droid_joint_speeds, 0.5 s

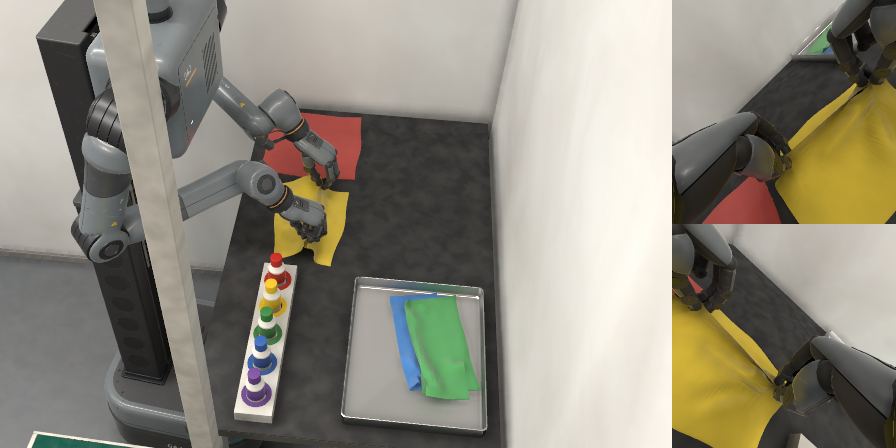R joints -20 13 -55 112 -31 -60 42, 342 9 62, 0 0 -100, 97 25 1, 0, tips 18 39 122, 24 55 125, 6 52 124, -14 43 56. L joints -37 31 -32 126 -17 -46 39, 324 190 59, 1 -1 -100, -100 9 -1, 0, tips 18 -49 122, 25 -64 123, 6 -58 124, -14 -43 56. Torso joints 794. Base. Camera 650 -1233 1492, -13 66 -74, 98 22 2

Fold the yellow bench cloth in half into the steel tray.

[0.35, -0.01, 0.04, 0.03, 0.28, -0.26, -0.05, 1.00, 0.000, 0.000, 0.000, 0.000, 0.000, 0.000, 0.000, 0.000, 0.000, 0.000, 0.000, 0.000, 0.28, 0.04, 0.07, 0.08, 0.26, -0.29, -0.06, 1.00, 0.000, 0.000, 0.000, 0.000, 0.000, 0.000, 0.000, 0.000, 0.000, 0.000, 0.000, 0.000, 0.000, 0.000, 0.000, 0.000]
